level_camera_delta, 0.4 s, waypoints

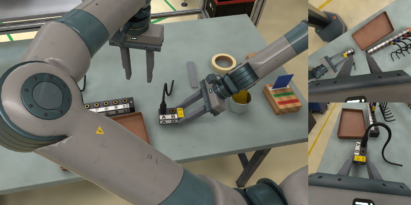R 91 780 549, -70 71 -5, -7 0 100, 50. L -46 547 523, 0 100 0, -98 0 20, 50. Camera 811, -1 79 61, 100 1 0

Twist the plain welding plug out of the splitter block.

R500426500500500501490 L567519526
